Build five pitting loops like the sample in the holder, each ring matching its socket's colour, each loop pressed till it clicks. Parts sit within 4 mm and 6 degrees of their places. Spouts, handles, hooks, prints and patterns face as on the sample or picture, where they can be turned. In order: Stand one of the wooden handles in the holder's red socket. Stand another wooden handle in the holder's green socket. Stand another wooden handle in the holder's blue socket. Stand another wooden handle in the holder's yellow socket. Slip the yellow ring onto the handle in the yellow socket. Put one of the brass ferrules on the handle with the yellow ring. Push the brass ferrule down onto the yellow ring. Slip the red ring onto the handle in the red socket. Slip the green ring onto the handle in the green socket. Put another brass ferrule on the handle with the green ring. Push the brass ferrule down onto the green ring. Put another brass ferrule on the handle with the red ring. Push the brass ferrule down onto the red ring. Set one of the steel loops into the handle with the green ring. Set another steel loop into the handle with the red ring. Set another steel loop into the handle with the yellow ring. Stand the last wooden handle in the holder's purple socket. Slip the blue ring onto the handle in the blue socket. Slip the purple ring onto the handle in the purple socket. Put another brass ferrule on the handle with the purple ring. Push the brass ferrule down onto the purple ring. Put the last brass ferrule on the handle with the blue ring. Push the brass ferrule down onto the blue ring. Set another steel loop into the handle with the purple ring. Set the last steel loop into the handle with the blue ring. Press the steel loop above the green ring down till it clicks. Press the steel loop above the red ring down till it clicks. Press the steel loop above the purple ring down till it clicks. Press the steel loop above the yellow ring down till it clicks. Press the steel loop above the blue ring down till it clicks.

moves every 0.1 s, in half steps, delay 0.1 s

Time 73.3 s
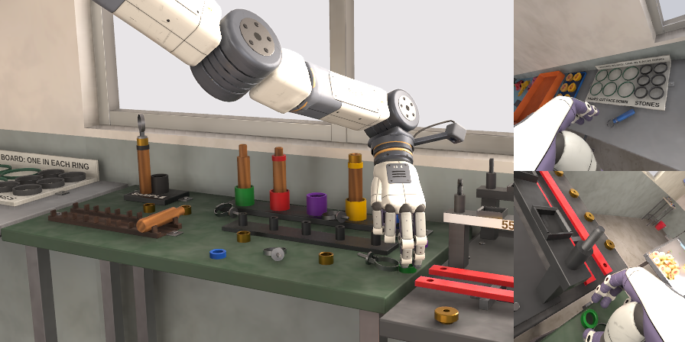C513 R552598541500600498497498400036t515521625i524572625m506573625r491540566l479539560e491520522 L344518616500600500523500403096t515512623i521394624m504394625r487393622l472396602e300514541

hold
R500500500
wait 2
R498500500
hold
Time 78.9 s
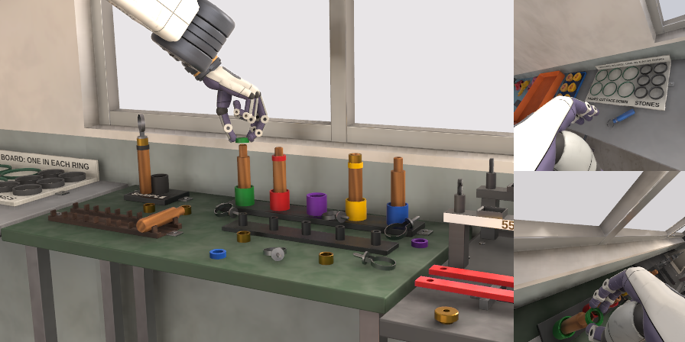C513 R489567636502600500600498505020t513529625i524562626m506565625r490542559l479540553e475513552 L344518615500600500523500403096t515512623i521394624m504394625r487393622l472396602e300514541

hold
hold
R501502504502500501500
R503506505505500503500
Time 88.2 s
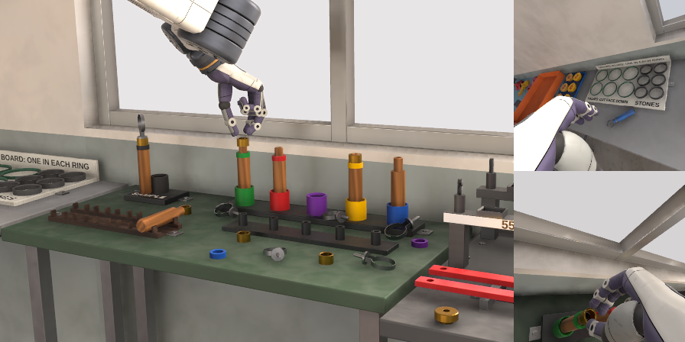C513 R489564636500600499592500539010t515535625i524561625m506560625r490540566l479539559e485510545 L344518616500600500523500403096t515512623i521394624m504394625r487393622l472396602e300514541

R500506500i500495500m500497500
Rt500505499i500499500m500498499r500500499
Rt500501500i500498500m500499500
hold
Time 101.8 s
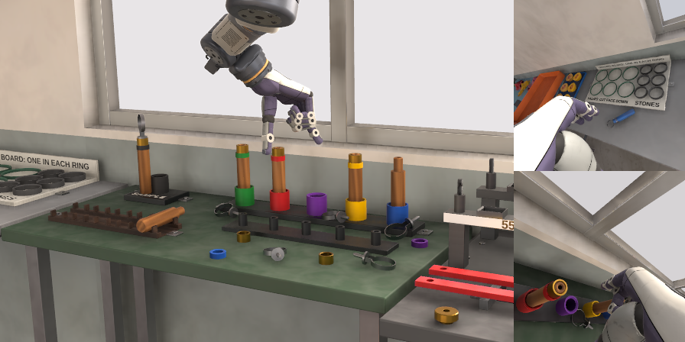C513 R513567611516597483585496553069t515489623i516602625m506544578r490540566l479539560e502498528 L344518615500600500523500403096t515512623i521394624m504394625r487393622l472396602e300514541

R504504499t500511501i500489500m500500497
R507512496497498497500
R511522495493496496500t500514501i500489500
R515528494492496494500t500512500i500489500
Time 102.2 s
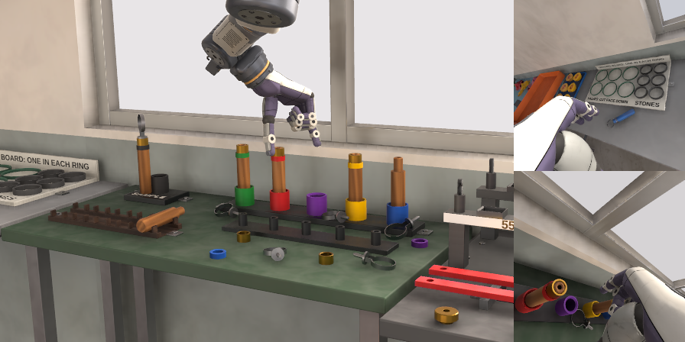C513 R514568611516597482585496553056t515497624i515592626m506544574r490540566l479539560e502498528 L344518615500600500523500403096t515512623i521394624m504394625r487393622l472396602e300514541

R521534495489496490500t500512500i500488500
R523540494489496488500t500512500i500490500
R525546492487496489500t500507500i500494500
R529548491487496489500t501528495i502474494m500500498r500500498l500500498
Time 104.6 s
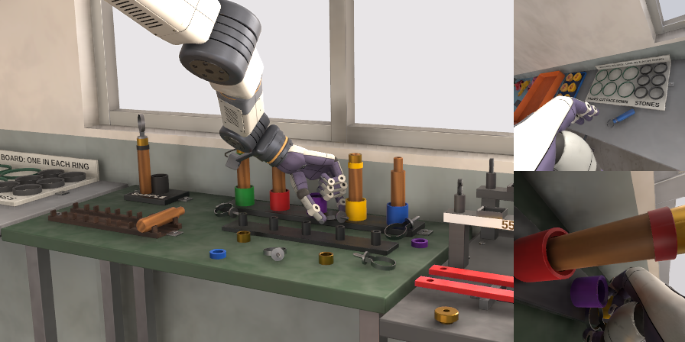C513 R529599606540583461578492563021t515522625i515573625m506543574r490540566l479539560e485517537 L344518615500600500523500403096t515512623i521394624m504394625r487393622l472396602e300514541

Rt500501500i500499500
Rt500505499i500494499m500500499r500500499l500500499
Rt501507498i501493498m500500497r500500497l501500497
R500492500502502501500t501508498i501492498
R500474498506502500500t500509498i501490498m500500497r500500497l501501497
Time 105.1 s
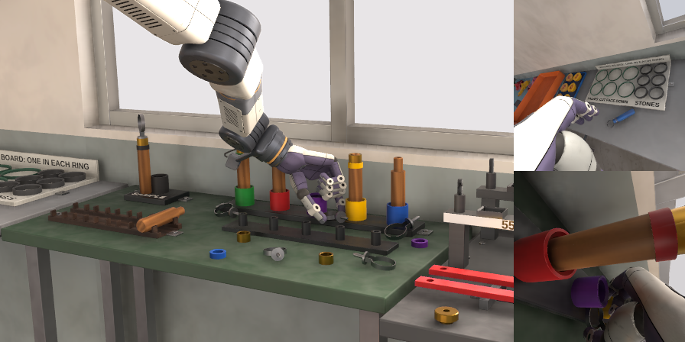C513 R529599606540583461578492563019t515523624i515572625m506543572r490540564l479539558e485517538 L344518615500600500523500403096t515512623i521394624m504394625r487393622l472396602e300514541

R498458499515506500500t500506499i501493499m500500497r500500497l500500497
R495450497523510501500t500504500i501495500m500500497r500500497
R489448497531514501500m500500497r500501498l500501498e542464469
R481446497535516501500t500505499i500495499
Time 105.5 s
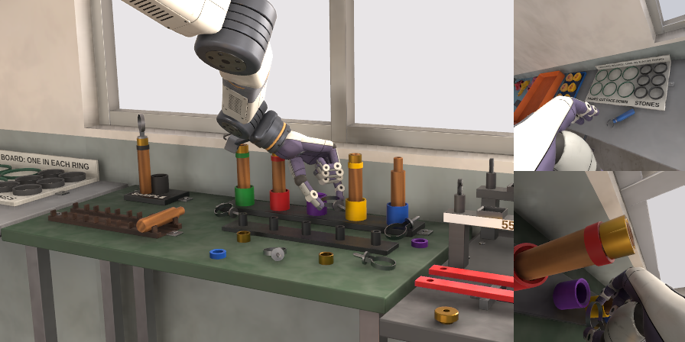C513 R528591606538587469581485557019t515523625i515571625m506543569r490540561l479539555e491513533 L344518615500600500523500403096t515512623i521394624m504394625r487393622l472396602e300514541

R474446496537516501500l500501500
R470450495537516501500
R468452496537516501500t501507499i501494499
R466454496537516501500i501493499r499501499
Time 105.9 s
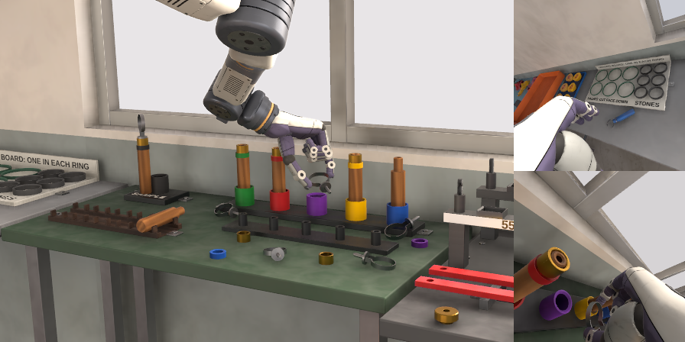C513 R523581606535593489586472543019t515523624i515571625m506543567r490541560l479541554e498506527 L344518615500600500523500403096t515512623i521394624m504394625r487393622l472396602e300514541

R462458497537516501500t500508499i501492499m500501499r499501498l500500499
R460460496537516501500t500507499i501493499m500501498
R458462496535516501500t500508499i501492499l500501498
R458462498537516501500t500507499i501493499r500500499
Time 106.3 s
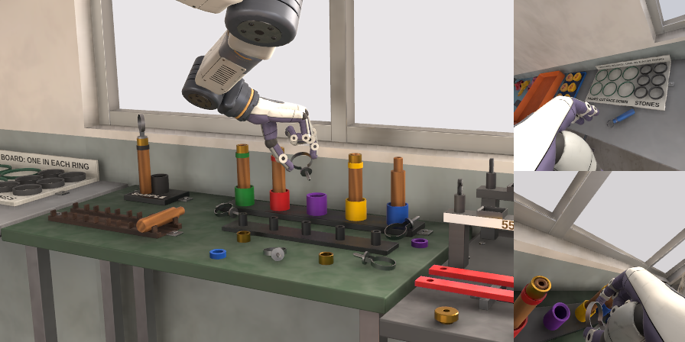C513 R515572605535593510590464525019t515523625i515571625m506544566r490542559l478541553e502503523 L344518615500600500523500403096t515512623i521394624m504394625r487393622l472396602e300514541

R457464502537516501500t500506499i500494499
R456466507537516501500t500507499i501493499l501500500
R458468513537516499500t500505499i500495499m500500501r500500501l501499501e487522507
R457470517537516501500l501499502
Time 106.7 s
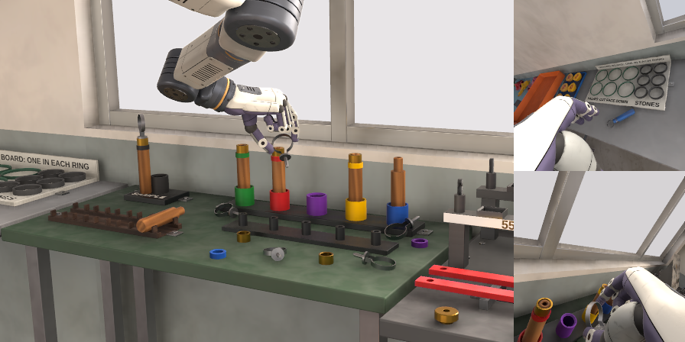C513 R506564607536588530592461504020t515523625i515571626m506544565r490542558l478541552e501505522 L344518615500600500523500403096t515512623i521394624m504394625r487393622l472396602e300514541

R461472524537516501500m500500502r500500502
R462476530537516501500i501495499
R466480535537516499500
R469484541537516499500
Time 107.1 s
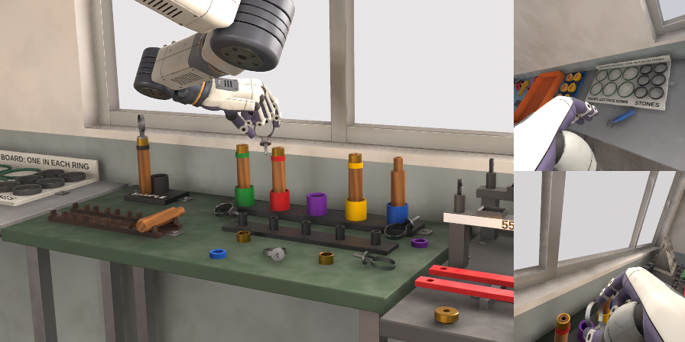C513 R499559613540578547591463484020t515523625i515571625m506544567r490542560l479541554e497511524 L344518615500600500523500403096t515512623i521394624m504394625r487393622l472396602e300514541

R472488546537516501500
R475492549537516501500
R478494551539516501500e439548528
R478496551539516501500e428556524
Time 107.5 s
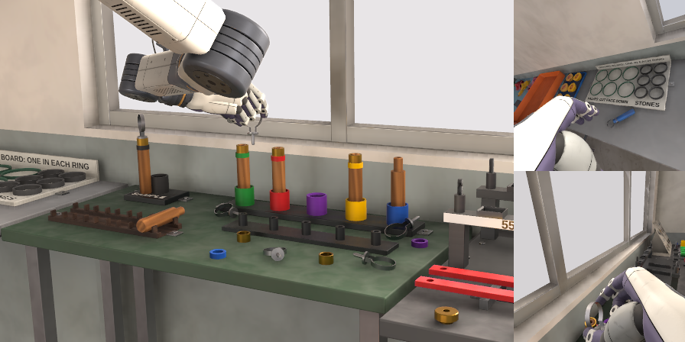C513 R493556623546564561588470464020t515523625i515571625m506544567r490542560l479541554e488520530 L344518615500600500523500403096t515512623i521394624m504394625r487393622l472396602e300514541

R479500547537514499500e421556522
R480504544533514500500t500506499i501494499e423546523
R486508534527510500500t500507499i501493499e435532522
R490514525520508499500t500505499i500495499e449524517
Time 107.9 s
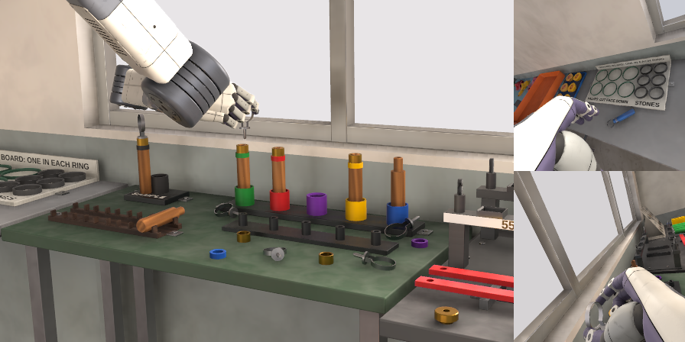C513 R490555632553548570584480449020t515523625i515571625m506544567r490542560l479541554e473531535 L344518615500600500523500403096t515512623i521394624m504394625r487393622l472396602e300514541

R493514514512504499500e466514511
Re483508504
hold
hold
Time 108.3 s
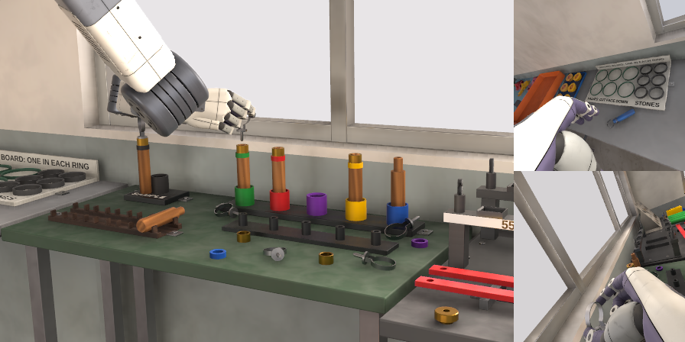C513 R489557635555543572583484446020t515523625i515571625m506544567r490542560l479541554e465534537 L344518616500600500523500403096t515512623i521394624m504394625r487393622l472396602e300513541

R500502500
hold
hold
R500502500495500497500
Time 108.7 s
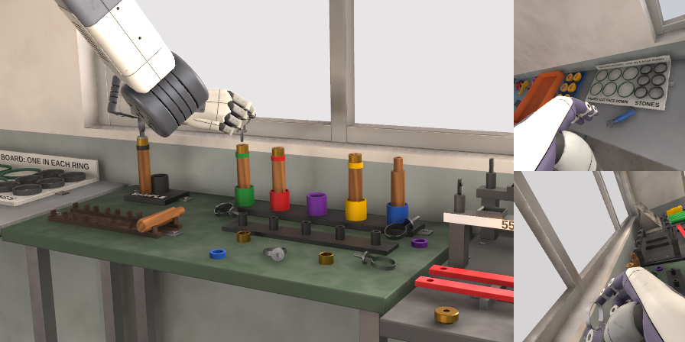C513 R489557635555543572583484446020t515523625i515571625m506544567r490542560l479541554e465534537 L344518615500600500523500403096t515512623i521394624m504394625r487393622l472396602e300514541

R499504502492500494500e488504503
R499506502
R498506500498500499500e485510498
R500508500
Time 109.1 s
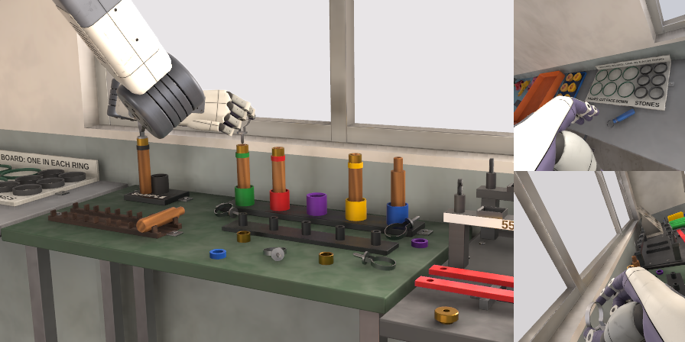C513 R489558635556544570582480447020t515523625i515571625m506544567r490542560l479541554e463535538 L344518615500600500523500403096t515512623i521394624m504394625r487393622l472396602e300514541

R500510500
R500512500
R500512498
R500514498
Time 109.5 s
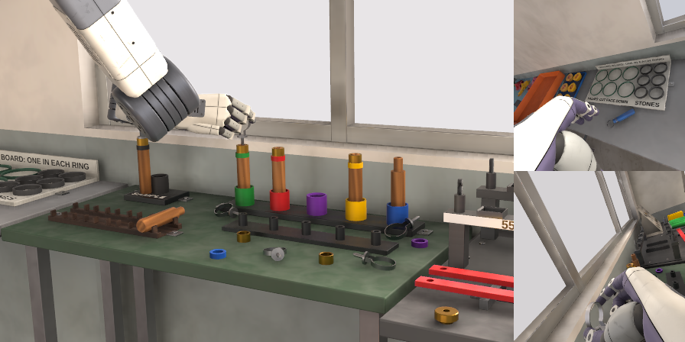C513 R488560635556544570582480447020t515523625i515571625m506544567r490542560l479541554e462536537 L344518615500600500523500403096t515512623i521394624m504394625r487393622l472396602e300514541

R500514500
R500512500
R500510500t500503500i501497500
R500510500t500501500i500499500
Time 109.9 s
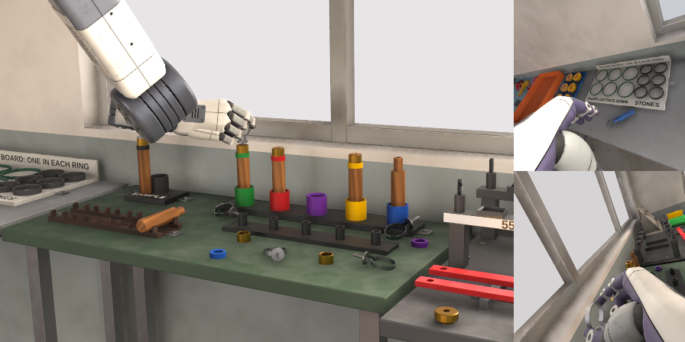C513 R489563635556544570582480447020t515523625i515571625m506544567r490542560l479541554e461536537 L344518615500600500523500403096t515512623i521394624m504394625r487393622l472396602e300514541

Rt500498500i500502500
Rt500496500i500504500
Rt500493500i500506500m500500501r500500501
Rt500495500i500504500m500499504r500499503l500499502
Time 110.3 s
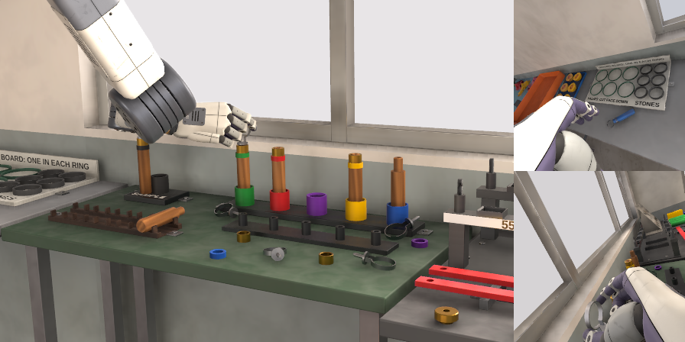C513 R488564635556544570582480447024t515520625i515575626m506544567r490542560l479541554e460536537 L344518615500600500523500403096t515512623i521394624m504394625r487393622l472396602e300514541

R500500500m500499505r500498503l500499504
Rm500500505r500498503l500499504
R492498492498500500500m500500503r500500502
R482496478496498501500t500504500i500497500m500500502r500500503l500500502
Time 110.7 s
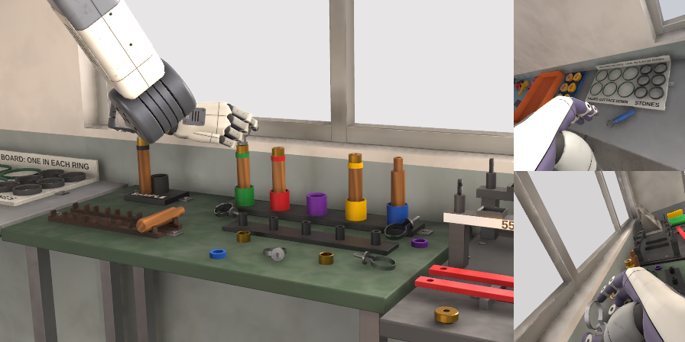C513 R488564635556544570582480447029t515516625i515578626m506544573r490540564l478539558e460536537 L344518615500600500523500403096t515512623i521394624m504394625r487393622l472396602e300514541

R476496471490490500500t500507500i500489500
R477498475482484500500t500503500i500497500
R476502479474478502500t501508499i501493499m500500498r500501499l501500499
R475506482470476503500t500505500i500496500m499500500r500501500l501500500
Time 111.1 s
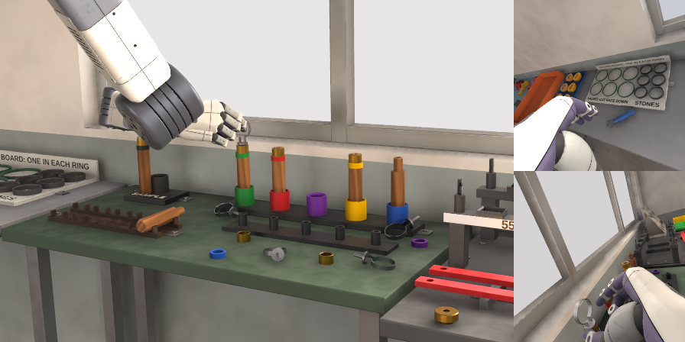C513 R484563630551551570586476455021t515521625i515571626m506543574r490540566l478539560e464538532 L344518615500600500523500403096t515512623i521394624m504394625r487393622l472396602e300514541

R475510483470474503500m500500501
R476516485470474503500t500501500i500498500m500500501
R481522490470474503500t500501500i500499500e529490485
R484528494470474505500t500501500e528486489
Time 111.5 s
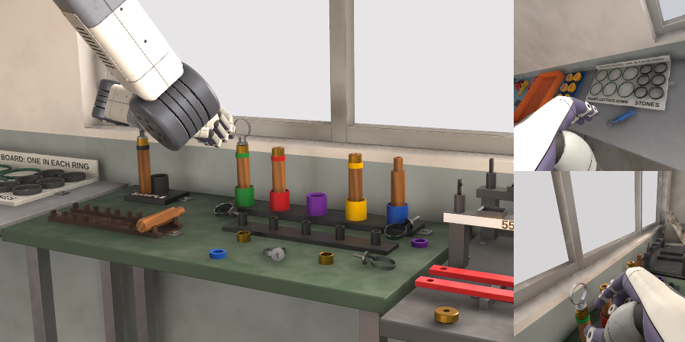C513 R478566627537566565593471477014t515526624i515567625m506543574r490541566l479539560e469537527 L344518615500600500523500403096t515512623i521394624m504394625r487393622l472396602e300514541

R489530497470474505500e527486491
R493534498470476503500e525486494
R496534499470474503500e524486496
R498534500470474503500
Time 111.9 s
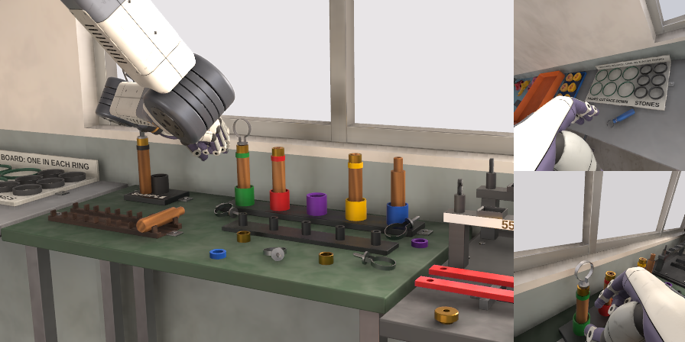C513 R476573626525580555596471500013t515527625i515567626m506543574r490541566l479539560e475535525 L344518615500600500523500403096t515512623i521394624m504394625r487393622l472396602e300514541

R498534500470474505500
R499534502470474503500
R500534502470474503500
R501536504470474503500
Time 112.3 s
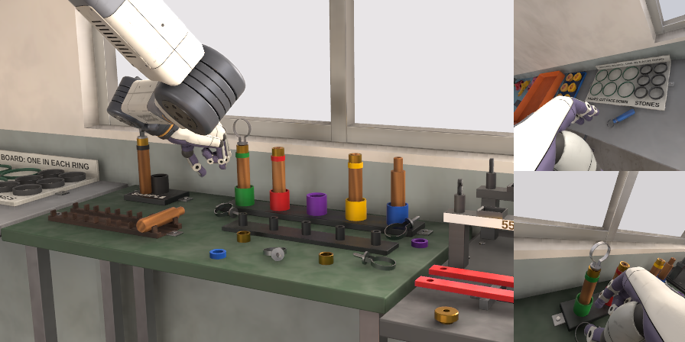C513 R475581625514590541594476523013t515527625i515567626m506543574r490541566l479539560e478532525 L344518615500600500523500403096t515512623i521394624m504394625r487393622l472396602e300514541

R501536504470476505500
R499536502470476505500
R500534502470474503500
R501536504470474503500
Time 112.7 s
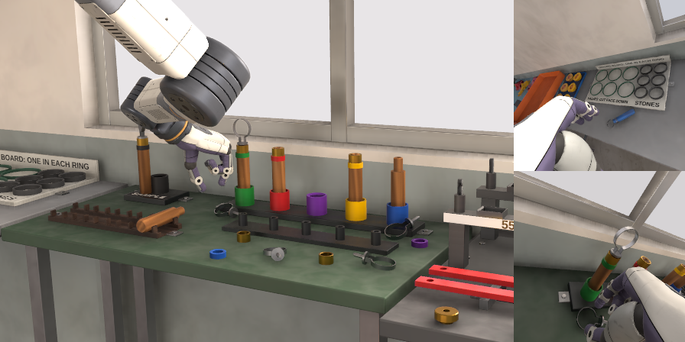C513 R474588625505597523589485543013t515527625i515567626m506543574r490541566l479539560e480529527 L344518615500600500523500403096t515512623i521394624m504394625r487393622l472396602e300514541

R501534506472476503500
R501530504476480504500
R500526502482484502500
R500522502486488501500
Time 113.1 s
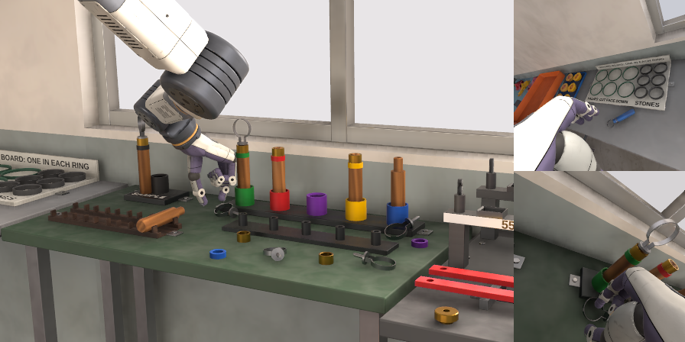C513 R475595625501600505581497558013t515527625i515567626m506543574r490541566l479539560e480527531 L344518616500600500523500403096t515512623i521394624m504394625r487393622l472396602e300514541

R498516500
hold
R500502500500500500500
hold
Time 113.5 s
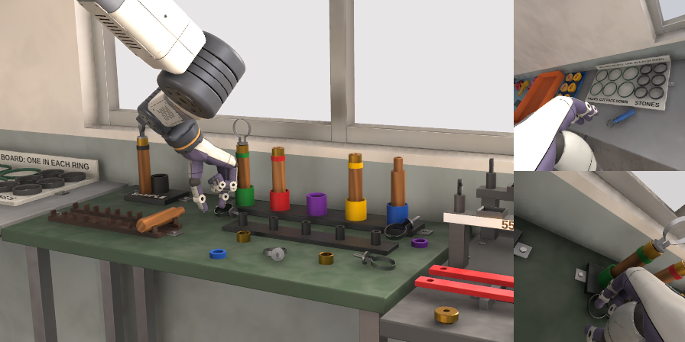C513 R474598625500600500579500561013t515527625i515567626m506543574r490541566l479539560e479527533 L344518615500600500523500403096t515512623i521394624m504394625r487393622l472396602e300514541

hold
R500508500
R500516500
R500518500
R500514500
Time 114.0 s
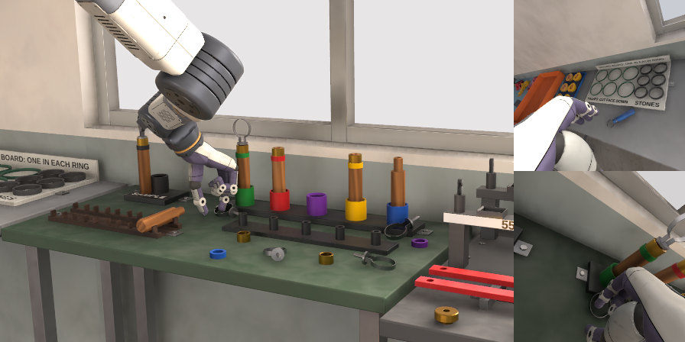C513 R474600625500600500579500561013t515527625i515567626m506543574r490541566l479539560e478528533 L344518615500600500523500403096t515512623i521394624m504394625r487393622l472396602e300514541

R498508500
R494504501
R483504508e493500512
R472504513
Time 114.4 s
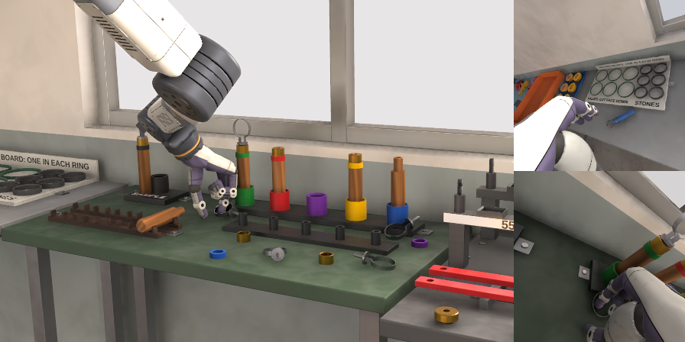C513 R474601626501600500579499561013t515527625i515567626m506543574r490541566l479539560e477529533 L344518615500600500523500403096t515512623i521394624m504394625r487393622l472396602e300514541

R467504515
R468504512
R470504512
R472504511
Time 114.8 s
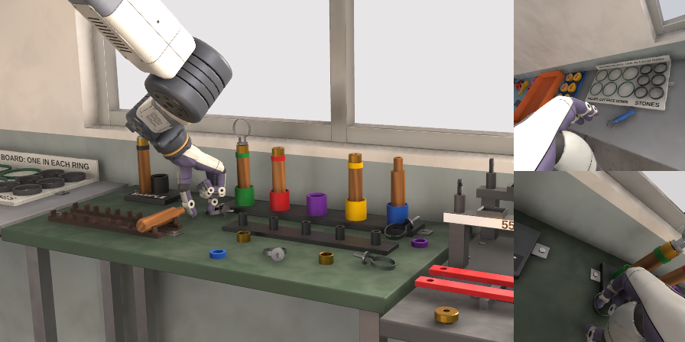C513 R468601628500600500579499561013t515527624i515567626m506543574r490541566l479539560e474529536 L344518615500600500523500403096t515512623i521394624m504394625r487393622l472396602e300514541

R472504511
R470504514i499499499
R470504514
R472504513
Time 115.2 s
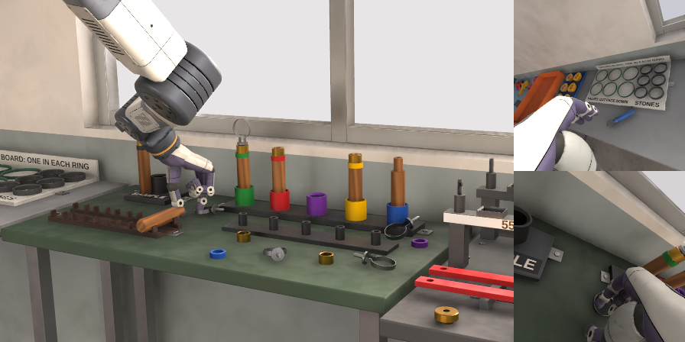C513 R463601631500600500579500561012t514527624i515567625m506543574r490541566l479539560e470531539 L344518615500600500523500403096t515512623i521394624m504394625r487393622l472396602e300514541

R480504509
R489504505t502499500i500500501
R496500501t502498500
R500494500498498500500
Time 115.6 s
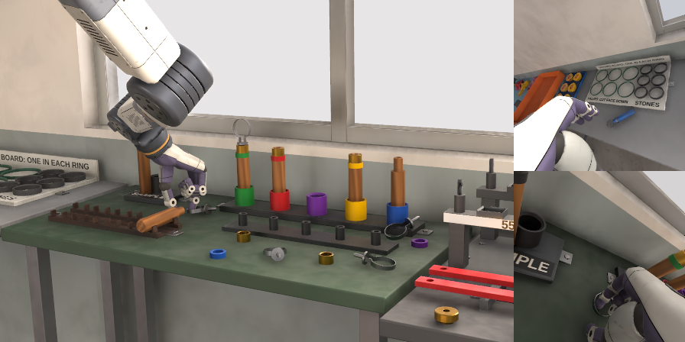C513 R459601632500600500579500561012t515528624i515567625m506543574r490541566l479539560e467531541 L344518615500600500523500403096t515512623i521394624m504394625r487393622l472396602e300514541

R502484500498498499500t500499500
R504476501495496495500
R504478501489492488500t499501500
R509482502485486483500
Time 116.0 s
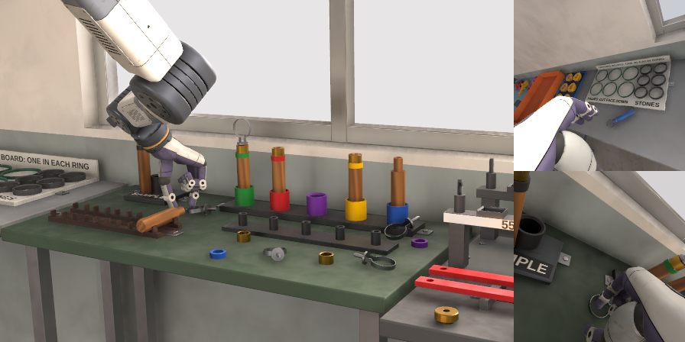C513 R460598632502600497578500563014t516526624i515567626m506543574r490541566l479539560e468530541 L344518615500600500523500403096t515512623i521394624m504394625r487393622l472396602e300514541

R515488500481484480500
R521494501480482478500
R521498501480482478500
R521502501480482478500
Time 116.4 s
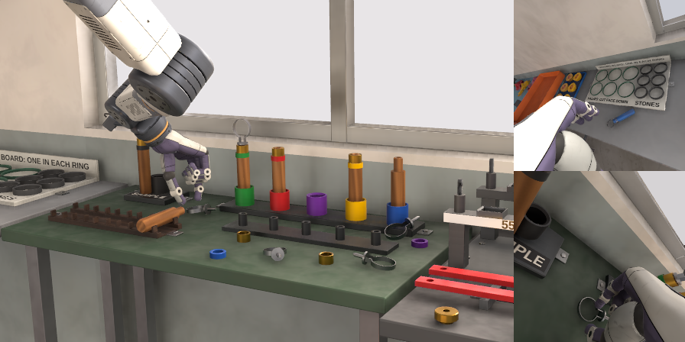C513 R463596632517597486570498572013t515527624i515567626m506543574r490541566l479539560e467528545 L344518616500600500523500403096t515512623i521394624m504394625r487393622l472396602e300514541

R518504500481484480500
R516506500484486483500
R515504500489490488500
R514504499492492492500
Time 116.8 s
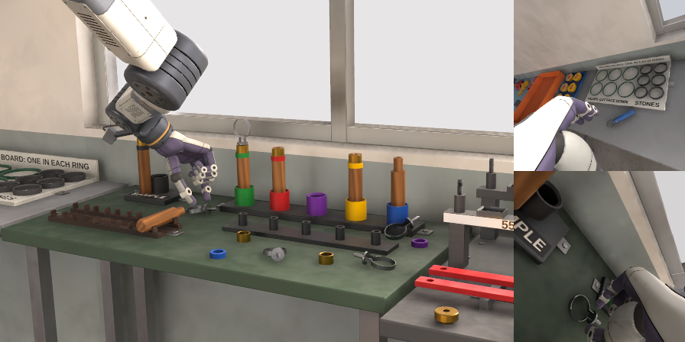C513 R468596632531592476561499579013t515527624i515567626m506543574r490541566l479539560e465526548 L344518615500600500523500403096t515512623i521394624m504394625r487393622l472396602e300514541

hold
R504502499
hold
hold
hold
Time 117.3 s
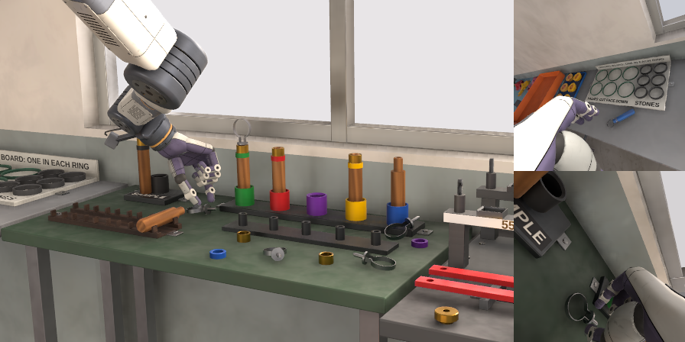C513 R469597631534590475559500580013t515527624i515567626m506543574r490541566l479539560e465526549 L344518615500600500523500403096t515512623i521394624m504394625r487393622l472396602e300514541

R500512502
R500524502498498500500t500505500i500493500
R500524500
R500516500i501493499
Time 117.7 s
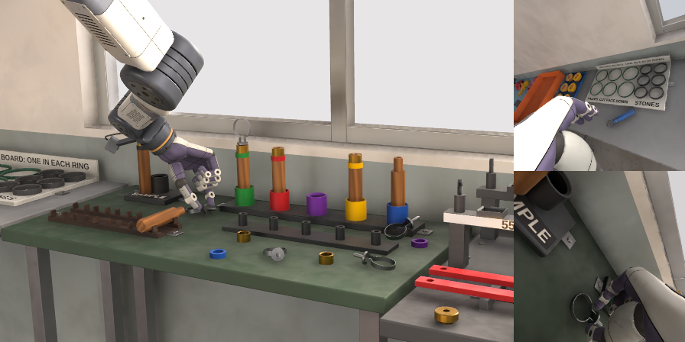C513 R469600632534590474559500581009t515529624i515563626m506543574r490541566l479539560e463527549 L344518615500600500523500403096t515512623i521394624m504394625r487393622l472396602e300514541

R500508500t500504500i501493499
R500506500t500504500i501494500
Rt500501500i500499500
Rt501505498i501495498m500500499r500500499l500500499
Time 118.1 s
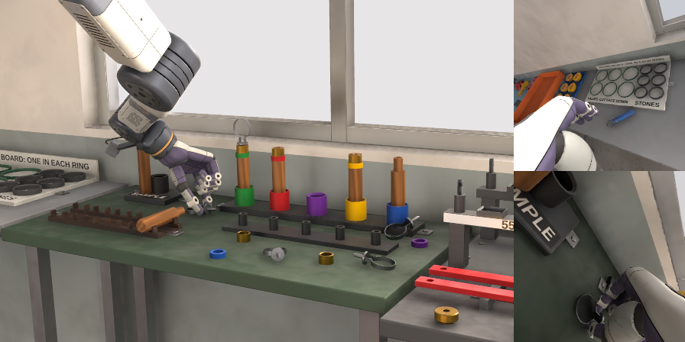C513 R469601632535590475559500581003t515532625i516558626m506543574r490541566l479539560e462527549 L344518615500600500523500403096t515512623i521394624m504394625r487393622l472396602e300514541

Rt501510497i501491496m500500497r500500497l500500497
Rt501511497i502489496
Rt501511497i502488496m500500497r500500497l501500497
R500494498500502500500t501510497i502489496m500500497r500500497l501501498
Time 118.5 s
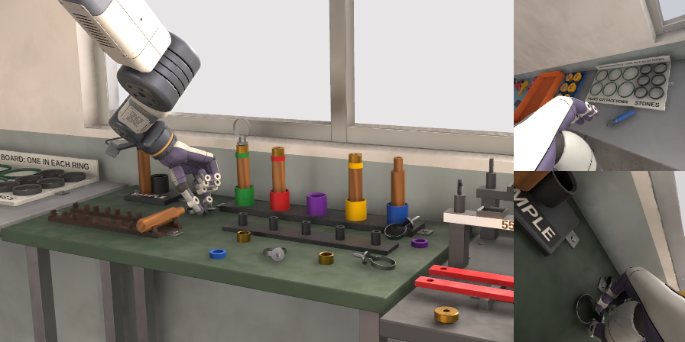C513 R469601632535590475559500581002t515534624i516557625m506543571r490541563l479539557e462527549 L344518615500600500523500403096t515512623i521394624m504394625r487393622l472396602e300514541

R501478496504504501500t501509498i502490497m500500497l501501498
R504466493513508503500m500500497r500500497l500500498
R507462488521512503500t501507498i501493498m500500497l500500498e543494475
R508462484528516505500t501504499i500496499m500500497r500501497l500500498
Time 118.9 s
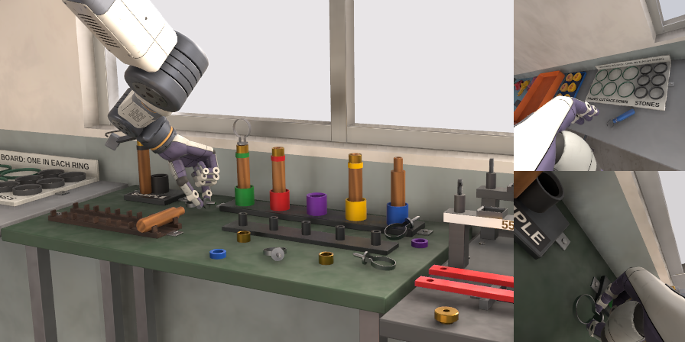C513 R470597631533592479562496579002t515534624i517557626m506544568r490541560l479540554e465527547 L344518616500600500523500403096t515512623i521394624m504394625r487393622l472396602e300514541

R510462481531520507500m500501498r500501499l500501499
R511464479532520506500
R511464479534520506500i501494498m500500501l500500501
R511464477534520506500
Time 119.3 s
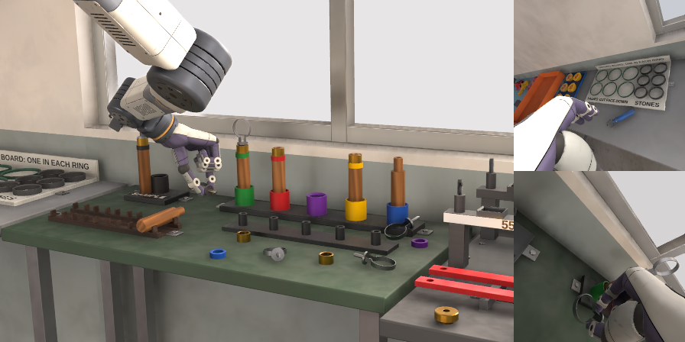C513 R471589628527596495572483568003t515533624i516558626m506545565r490541558l479541553e474526540 L344518615500600500523500403096t515512623i521394624m504394625r487393622l472396602e300514541

R512464474533522508500
R512466474533520508500
R512468474534520506500
R512468474534520506500
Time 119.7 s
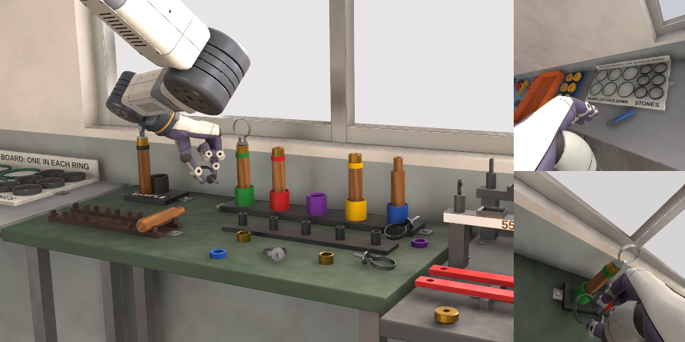C513 R473582623523596515581473551003t515533624i516557626m506544567r490541559l478540554e481526532 L344518615500600500523500403096t515512623i521394624m504394625r487393622l472396602e300514541

R513468476532522506500e521496468
R513468478532520506500e520496472
R517468479532520506500e517498471
R520468481534520506500e513500470
